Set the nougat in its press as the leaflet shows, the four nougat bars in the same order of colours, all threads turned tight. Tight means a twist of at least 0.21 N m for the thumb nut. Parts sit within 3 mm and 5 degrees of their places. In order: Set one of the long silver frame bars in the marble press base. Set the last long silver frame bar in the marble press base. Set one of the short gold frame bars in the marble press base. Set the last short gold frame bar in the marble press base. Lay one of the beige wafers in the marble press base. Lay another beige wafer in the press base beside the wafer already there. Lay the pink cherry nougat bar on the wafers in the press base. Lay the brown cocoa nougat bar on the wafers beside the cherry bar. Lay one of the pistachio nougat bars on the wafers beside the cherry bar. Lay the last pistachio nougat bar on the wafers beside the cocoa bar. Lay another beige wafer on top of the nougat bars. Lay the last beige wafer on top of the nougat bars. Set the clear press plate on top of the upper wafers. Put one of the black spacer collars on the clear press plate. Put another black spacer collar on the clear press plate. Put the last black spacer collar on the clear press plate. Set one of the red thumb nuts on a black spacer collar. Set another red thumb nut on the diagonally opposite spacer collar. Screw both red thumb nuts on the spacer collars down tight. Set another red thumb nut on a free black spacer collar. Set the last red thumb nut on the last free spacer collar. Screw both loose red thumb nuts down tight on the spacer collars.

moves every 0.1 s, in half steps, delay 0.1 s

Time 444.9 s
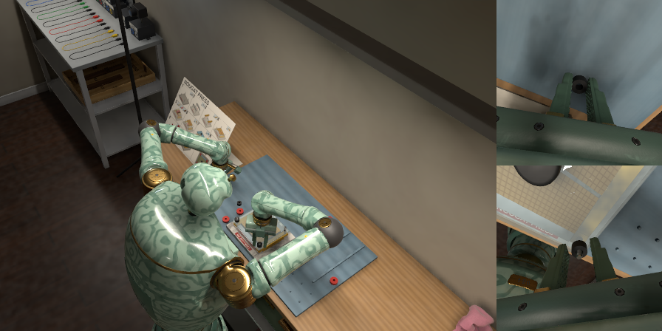C546 R515861494497599486599501485029e563782452 L474877581500600500437500422019e404804589

R500460500500500500519 L511462489
R502444498500498500500 L538442464
R507442493500492500500 L568434438e574470514
R531458487502472504500 L590436420e606462512
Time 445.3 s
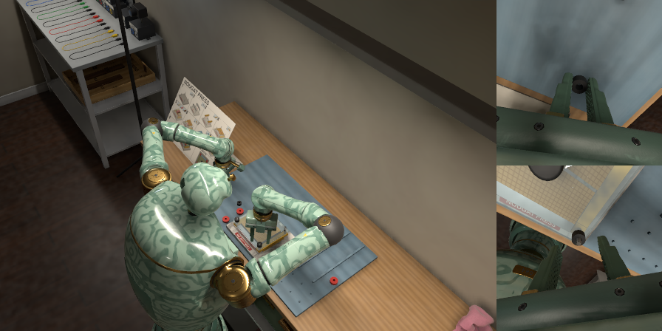C546 R515852494497599486599501486048e562777450 L480869576500600500437500422019e407802590

R556484476505448506500 L597442411
R575504466505426508500 L602450404
R584514461505416510500e543570415 L602456404
R588518460507412507500 L601468408
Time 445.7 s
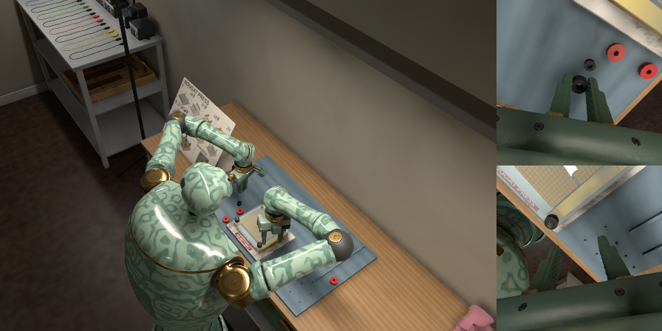C546 R527850489498599489596505528048e567779438 L500857558499600500437500422019e433794591

R590522458507408507500 L595480413
R592526458507408505500 L567500436
R592528460506408503500 L536514466
R588528462506408503500 L513514489
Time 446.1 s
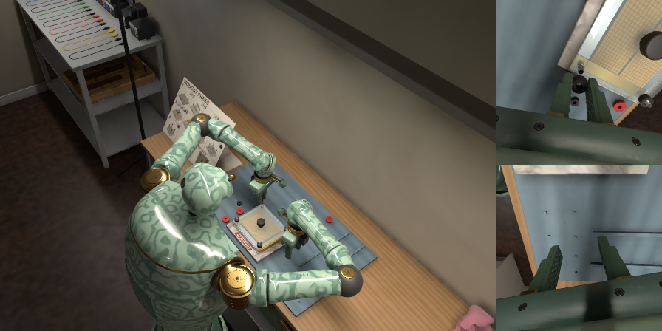C546 R547855480498600493558507581048e574794419 L517855542499600501437500422019e457790583

R588528462504408504500
R590528460504410502500 L500500500
R592530458506408501500
R588530460506410499500
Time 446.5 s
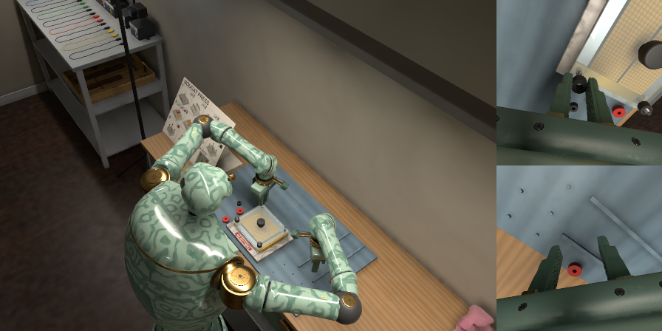C546 R566861472499600496496504600048e573806404 L518856541500600500437500422019e459791582

R583528465506416499500
R563522473504436500500
R540514483504458498500
R519506492502478498500
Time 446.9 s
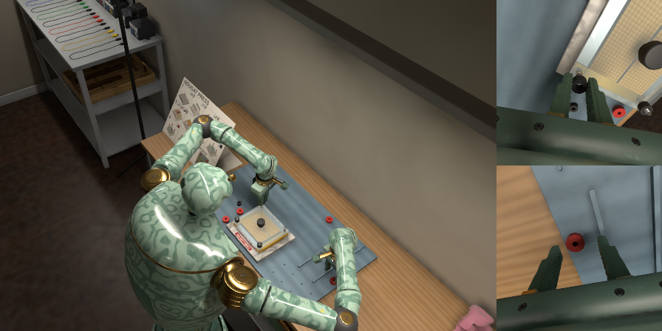C546 R581866466499600499449500586048e570813395 L518856541500600500437500422019e459791582

hold
hold
hold
hold
L498504500
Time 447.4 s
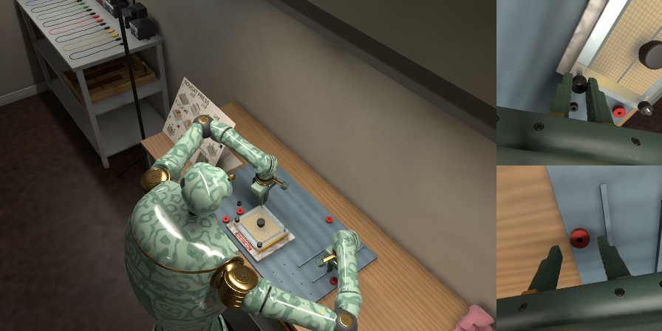C546 R583867465500600500441500580048e569814394 L518856541500600500437500422019e459791582

L498510500
L498516500
L500520500
L500524500
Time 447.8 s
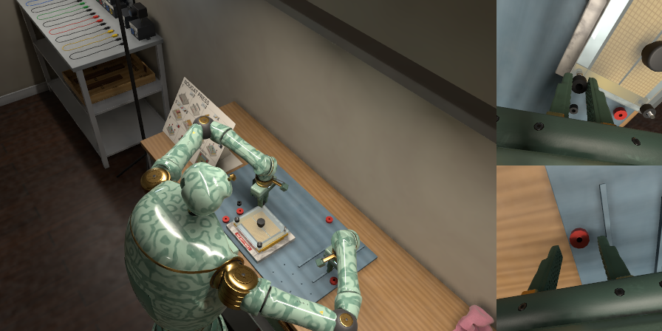C546 R583867465500600500441500581048e569814394 L518859542500600500437500422019e459792582

L500522498500500500510
L498514498
hold
hold
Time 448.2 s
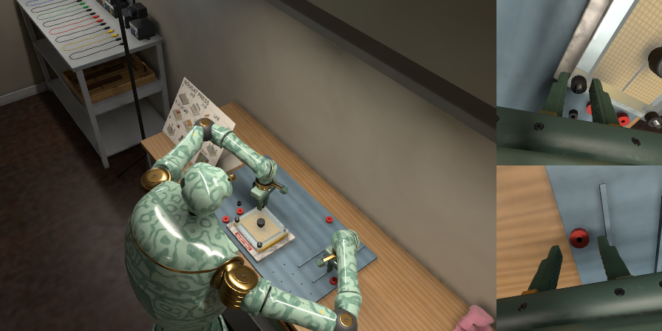C546 R583867465500600500441500581048e569814394 L518862542499600500437500422029e460795582

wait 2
L500476500
L498452500500500500509
R500498500 L496436502502502500500
L487442507502504500500
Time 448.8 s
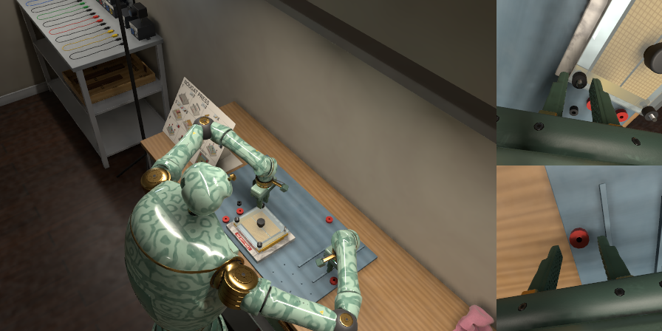C546 R583867465500600500441500581048e569814394 L518858542500600500437500422038e459792582

L460478524500512500500
L432522542500522500500
L413560554500526500500
L412574556500528500500
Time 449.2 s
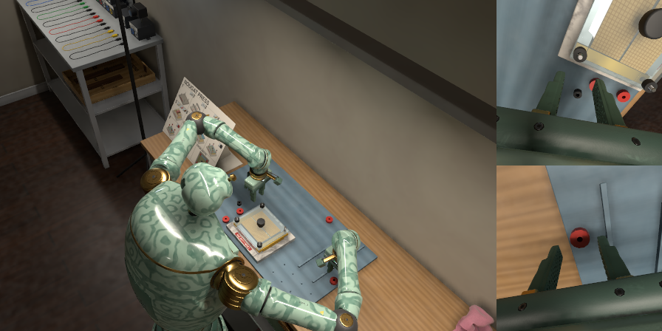C546 R583867465500600500441500581048e569814394 L511853546500600501431500428038e450790586

L428564544500522500500
L453544529500516502500
L477522513
hold
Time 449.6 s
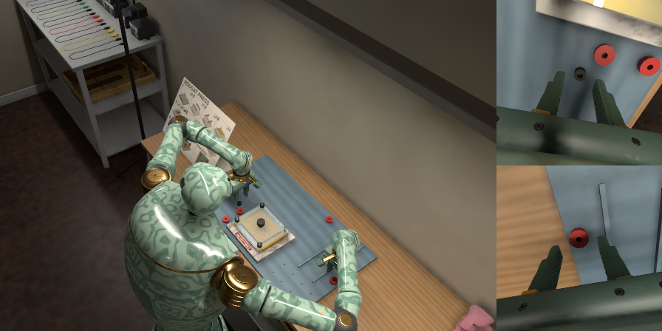C546 R583867465500600500441500581048e569814394 L496866556500600500420500440038e433800591

L498500500
hold
R498502500 L500502500
R498512500 L500512500
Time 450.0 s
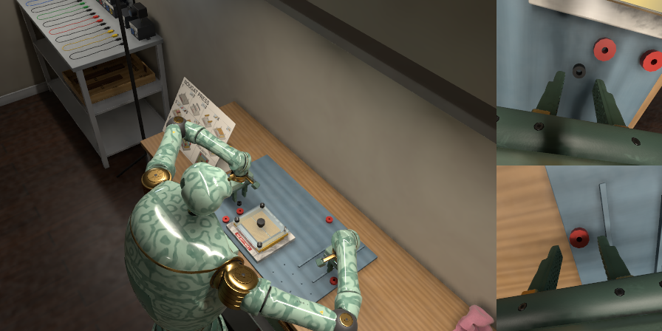C546 R583867465500600500441500581048e569814394 L495867556500600500419500441038e432801591

R500526500 L500524500
R500538500 L500536500
R498542500 L500540500
R498534498 L498534498
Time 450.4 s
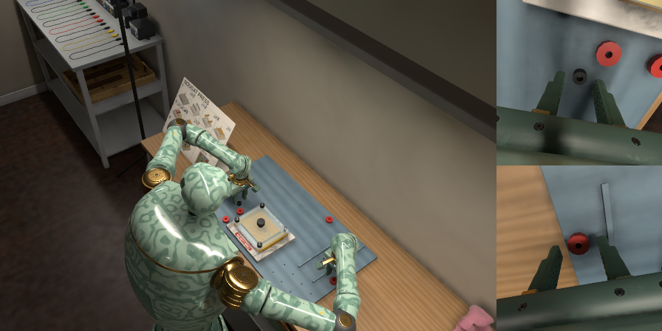C546 R583873465500600500441500581048e569816394 L495873556499600500419500441038e433803591

R500522498 L498522498
L498510500
R500502500
hold
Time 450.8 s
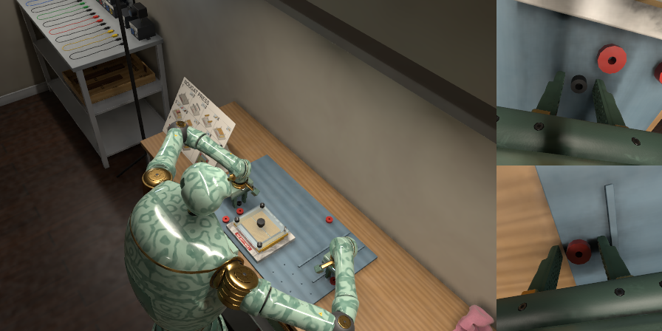C546 R583877465500600500441500581048e568819394 L495877556500600500419500441038e433806591

R500502500500500500470 L500500500500500500477
hold
hold
hold
hold
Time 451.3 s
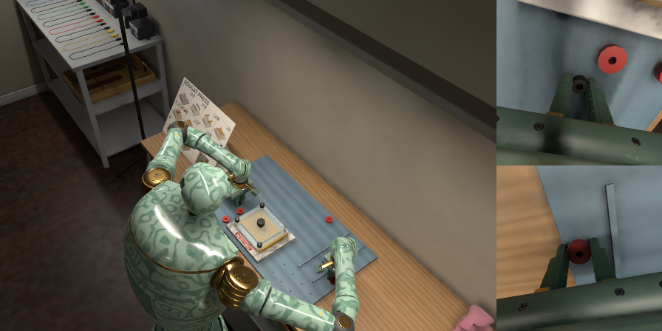C546 R583877465499600500441500581028e568819394 L495877556500600500419500441019e433806591

L500500500500500500495
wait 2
L500482500
L504458496
L518426482
L534406464
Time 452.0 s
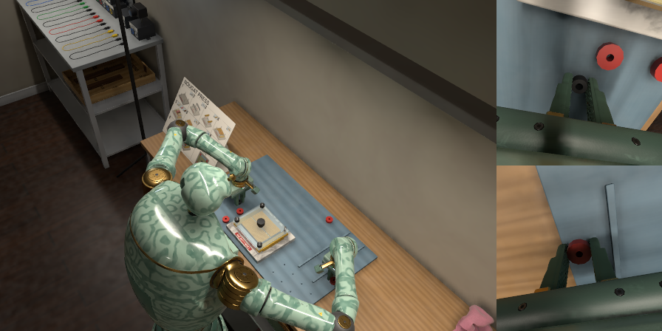C546 R583877465500600500441500580028e568819394 L495875556500600500419500441019e433804591

L558410443
L576428425
L587450412
L590468408
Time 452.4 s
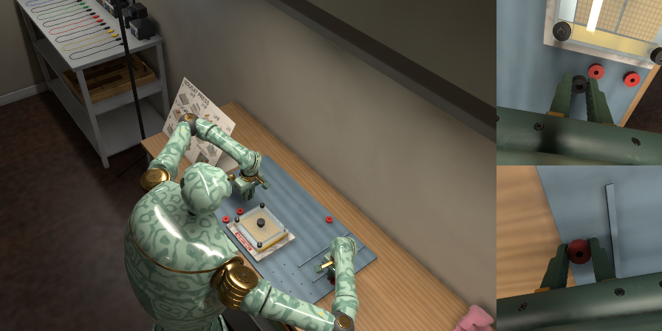C546 R583877465500600500441500581028e568819394 L506855545499600500420500441019e448793587

L594482405
L596494403
L594508407
L585518416
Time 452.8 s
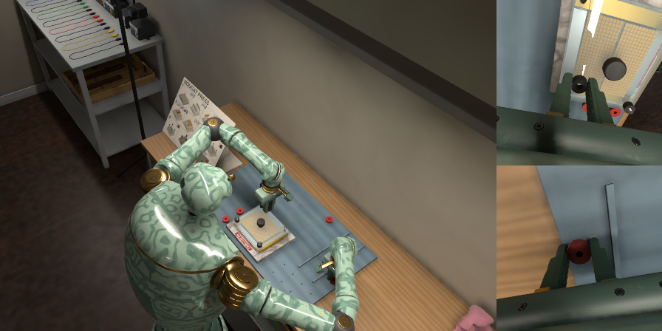C546 R583877465500600500441500580028e568819394 L523851528498600501420499441019e472788573

L560524439
L534524466
L515518488
hold
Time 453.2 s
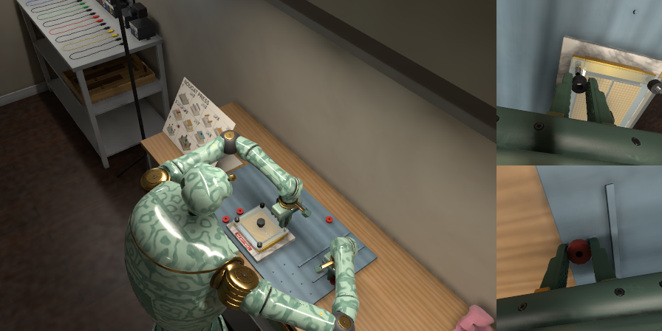C546 R583877465499600500441500580028e568819394 L538854513499600501419499441019e486791560

L500500500
hold
L500500500
L500504502
L500510502
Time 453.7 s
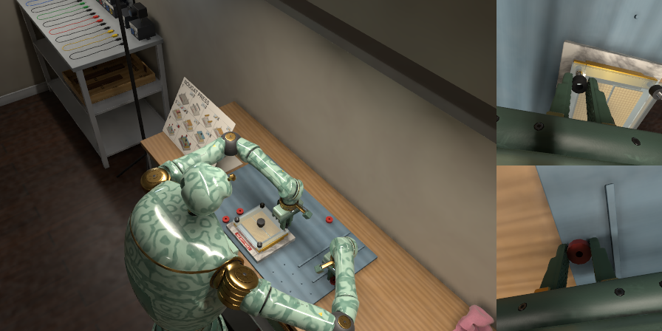C546 R583877465499600500441500580028e568819394 L540856512500600500420500441019e486792560

L500516502
L500520500
L500524500
L500522500500500498510
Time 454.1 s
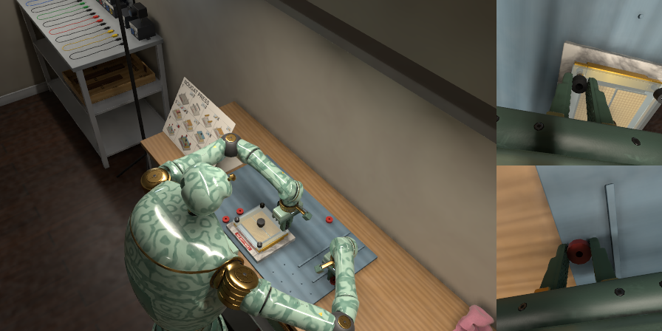C546 R583877465499600500441500580028e568819394 L540859512499600500420500441019e486794560

L500514500
hold
hold
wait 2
R494486503 L500480500
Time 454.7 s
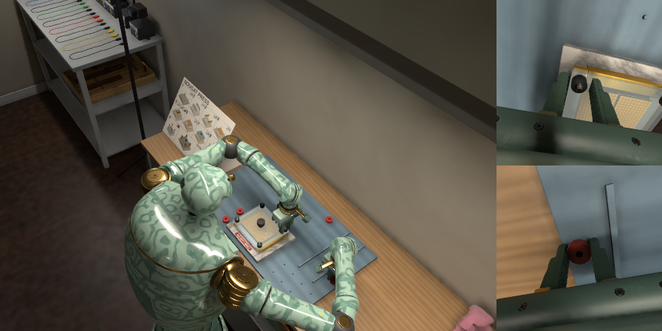C546 R583877465499600500441500580028e568819394 L540862512500600500420500441029e486796560

R485466506 L498456500500500500519
R452448521500498500500 L496438502
R415442535500496500500 L487436507
R391442548500494500500 L459452529500494500500
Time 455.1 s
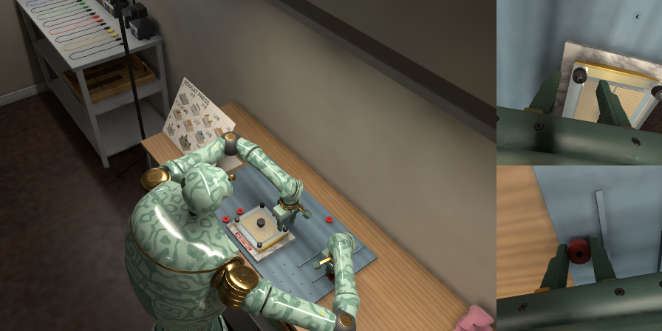C546 R579871467500600500440499580028e569816395 L540855513500600500420500441048e485791560

R377448554500494502500 L428472554500488500500
R369454557498494502500 L401496573500482500500
R367458557498494502500 L390514581500480502500
R367462557500492502500 L388528581500480502500
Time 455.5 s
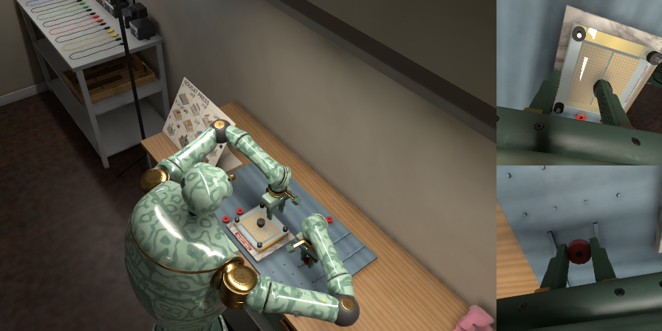C546 R554860477500600500437500578028e573810407 L527848522501600500424501435048e473785571

R367468557500492502500 L390540581500482502500
R369478557500494500500 L398556576500484502500
R381488553500494500500 L411568566500486502500
R414504538 L438564543500490502500
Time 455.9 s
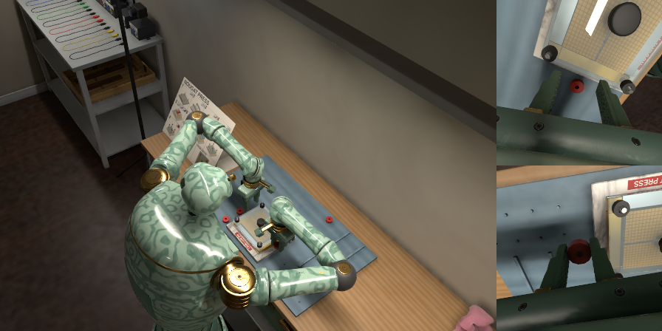C546 R527854489500600500433500575028e572803432 L504856539501600500433501425048e450789586

R450514520 L470550519500494502500
R479512506 L490528505
R494506501500498502500 L498510500
hold
